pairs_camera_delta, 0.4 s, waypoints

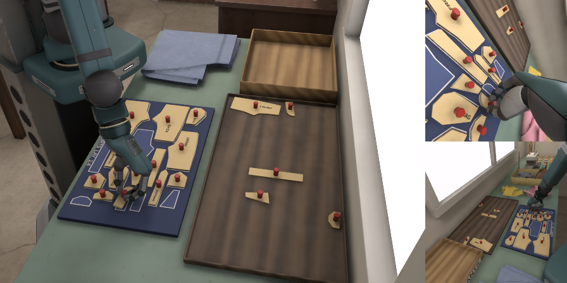R -195 110 922, -38 82 43, 87 48 -13, 7, tips 15 35 124, 24 57 125, 7 58 125. Base. Camera 738, 0 -74 -67

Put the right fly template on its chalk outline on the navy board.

position x=-2 y=+0 z=-3 rotation rx=+0.0 ry=+0.3 rz=+0.3 grip=+11 thumb thumb_x=+0 thumb_y=-5 thumb_z=+0 index index_x=+0 index_y=+6 index_z=+0 middle middle_x=+0 middle_y=+6 middle_z=+0 | base forward=+0 left=+0 turn_left=+0.0
